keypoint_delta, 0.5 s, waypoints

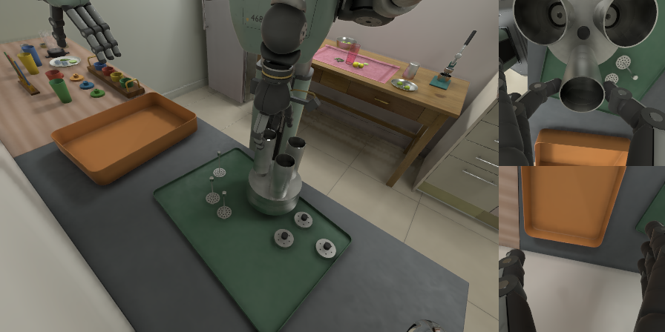R -384 223 598, 0 100 0, 93 0 -36, 126, tips 0 -75 145, 23 74 147, 0 74 147, -23 74 147. L 68 344 443, 1 100 0, -52 0 -86, 40, tips 0 30 145, 23 -87 141, 0 -28 146, -23 -78 145. Base. Camera 560, 5 71 70, 100 -7 0

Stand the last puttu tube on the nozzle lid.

R500500500499501499499500499 L499520499509500513494500487t500485496i500500500m500524492r500500500 B500500500
